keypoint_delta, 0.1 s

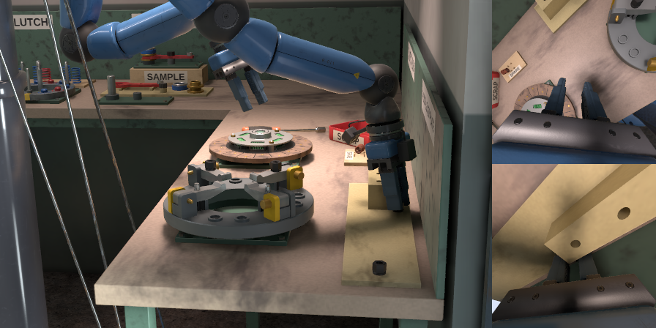R 274 484 1402, 17 98 -12, 59 0 81, 20. L 8 334 1633, 40 91 -15, -80 27 -53, 30. Base. Camera 511, -1 28 96, 100 2 0

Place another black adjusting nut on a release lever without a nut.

R500497499512501517489501484 L500500500 B500500500
